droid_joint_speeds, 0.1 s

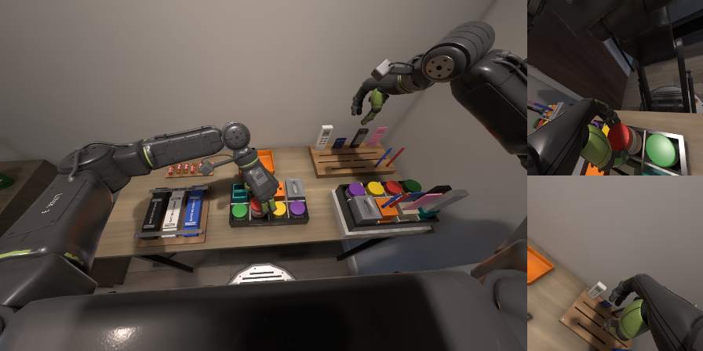R joints 73 66 -54 110 69 -80 34, 503 -311 300, 0 0 -100, 100 10 0, 28, tips 15 26 124, 24 68 126, 7 68 126, -10 40 66, -22 40 60. L joints 71 23 -85 99 106 -77 -70, 328 -6 126, 0 2 -100, 78 62 1, 43, tips 14 -14 124, 23 -72 125, 6 -72 125, -10 -43 56, -22 -42 51. Torso joints 464. Base. Head -3 56. Camera 95 -6 621, 56 -3 -83, -6 -100 0

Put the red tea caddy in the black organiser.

[0.00, 0.00, 0.00, 0.00, 0.00, 0.00, 0.00, 0.72, 0.000, 0.000, 0.000, 0.000, 0.000, 0.000, 0.000, 0.000, 0.000, 0.000, 0.000, 0.000, 0.000, 0.000, 0.000, -0.13, 0.00, -0.06, -0.05, -0.11, 0.07, -0.08, 0.70, 0.000, 0.000, 0.000, 0.000, 0.000, 0.000, 0.000, 0.000, 0.000, 0.000, 0.000, 0.000, 0.000, 0.000, 0.000, 0.000, 0.000, 0.000, 0.00, 0.00, 0.00]
